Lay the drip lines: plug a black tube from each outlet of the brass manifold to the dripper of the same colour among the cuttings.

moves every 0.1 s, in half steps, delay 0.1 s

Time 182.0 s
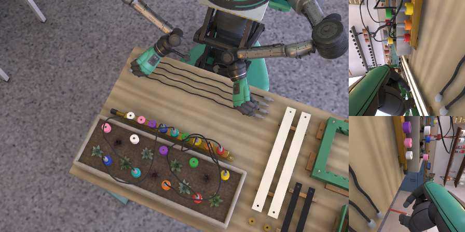C569 R442835430430564530461500408007t515531624i516562625m507544575r491540565l479539559e428759483 L554835380571562467541501591007t515469624i515438626m507456574r490460566l479460559e603761406

R494526511504500509500 L504528514499500492500
R499512507502500504500t500501500
L501502502
hold
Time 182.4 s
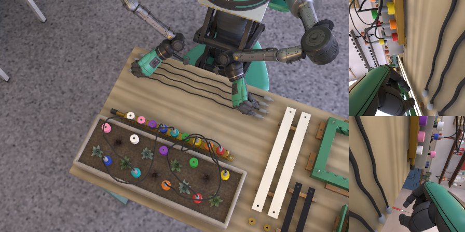C569 R440841433425557533460500408007t515531624i516562625m507544575r491540565l479539559e430761478 L555841383575557466542499591007t515468624i515438626m507456574r490460566l479461560e597765404

R500500500
hold
hold
R500518500 L498520501t500499500e486506498
R500534500 L498538501500498500500
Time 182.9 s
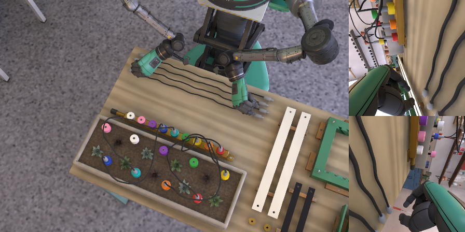C569 R440842433425557533460500408006t515532624i516562625m507544575r491540565l479539559e430761478 L555841384575557466542499591007t515468624i515438626m507456574r490460566l479461560e597765404

R499540498 L497542499
R499536498 L497536499
R500528500 L498530501
R501520502t500502500i499499500 L501522502t500498500i500503500
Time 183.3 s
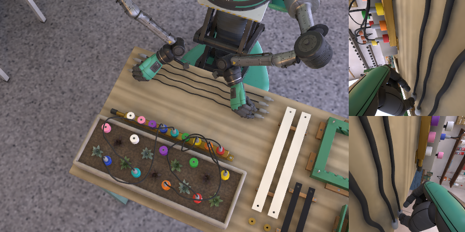C569 R439850433425557533460500408006t515532624i516562625m507544575r491540565l479539559e431766475 L555850383575557467541499591006t515468624i515438626m507456574r490460566l479461560e593769403

R502510504t500504500i500497500 L501512502t500496500i500506500
R502504504i500496500 L500504500i501506500
Rt500504500i500496500 Lt500496500i501507499
Rt500503500i501494500 Lt500496500i501508499
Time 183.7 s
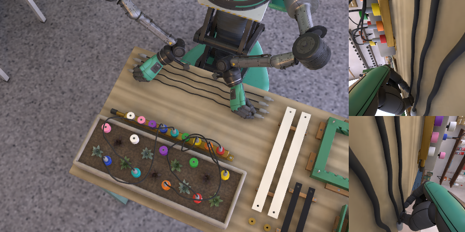C569 R440852433425557533460500408002t515536624i515561626m507544575r491540565l479539559e431768475 L554852383575557467541500591001t515464624i515441627m507456574r490460566l479461560e592771403

Rt500503500i501493499 Lt500496500i501508499
R499502503501500497500t500503500i501492499 Lt500496500
Rt500504500i501491499 Lt500499499i501507498
Rt500504500i501493499 Lt501493498i502512497m500500499r500500499l500500499
